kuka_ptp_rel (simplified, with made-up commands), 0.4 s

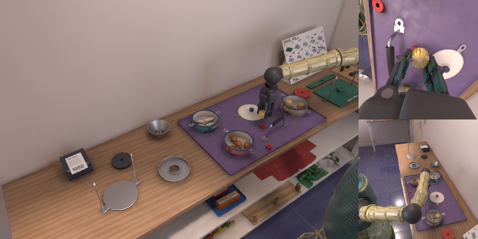R joints 131 44 59 111 -64 -80 -21, 674 -183 113, 0 1 -100, 97 -22 0, 39. Torso joints 498. Base. Camera 134 975 1087, 55 -53 -65, -71 -71 -3

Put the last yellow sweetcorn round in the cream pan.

PTP_REL {A1 3.27, A2 11.73, A3 -3.12, A4 3.44, A5 -3.71, A6 -4.23, A7 -6.92}
GRIP(38.1)
SET_torso({t1 0.9})
